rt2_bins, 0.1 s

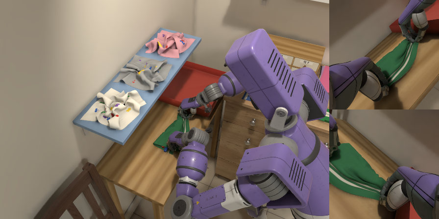R 520 -196 13, 6 1 -100, 98 17 6, 1, tips 16 43 120, 20 56 123, 4 61 123, -13 60 121. L 477 -10 13, 5 -2 -100, -96 26 -5, 3, tips 16 -43 120, 20 -59 123, 4 -62 123, -12 -61 122. Base. Camera 117 732 1168, 34 -59 -73, -89 -46 -4

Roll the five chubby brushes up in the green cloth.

0 128 128 128 128 128 128 255 128 128 128 128 128 128 128 128 128 128 128 128 129 128 128 128 128 128 255 128 128 128 128 128 128 128 128 128 128 128 128 128 128 128
